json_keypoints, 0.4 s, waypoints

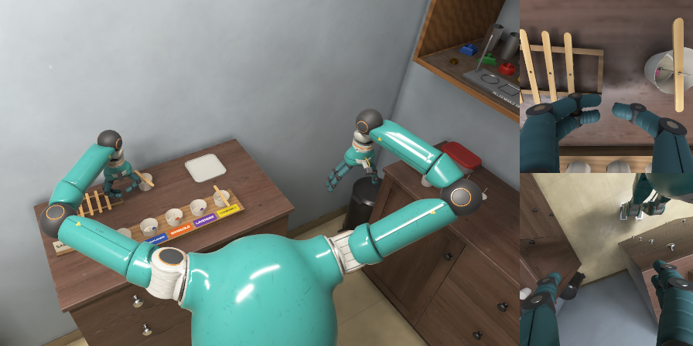R 283 -336 209, 0 0 -100, 0 100 0, 126, tips 0 -75 146, 12 74 147, -12 74 147. L 508 389 44, 0 0 -100, 29 -96 0, 14, tips 0 16 129, 12 -14 131, -12 -15 130. Base. Camera -545 149 1099, 71 -16 -69, -19 -98 4
{"right": {"points": [282.9, -336.2, 329.5, 283.1, -409.3, 209.5, 282.9, -263.2, 209.5], "thumb": [0.0, -74.9, 145.6], "index": [11.5, 73.6, 146.7], "middle": [-11.5, 73.6, 146.7]}, "left": {"points": [508.9, 388.9, 164.0, 513.3, 373.0, 44.0, 503.6, 405.3, 44.1], "thumb": [0.0, 16.1, 129.4], "index": [11.5, -14.5, 130.6], "middle": [-11.5, -15.0, 130.4]}, "base": [0.0, 0.0, 0.000]}

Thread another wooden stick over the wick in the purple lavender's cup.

{"left": {"points": [522.4, 451.7, 152.1, 526.8, 435.5, 32.1, 517.3, 468.2, 32.2], "thumb": [0.0, 16.0, 129.2], "index": [11.5, -14.4, 130.8], "middle": [-11.5, -15.1, 130.4]}}
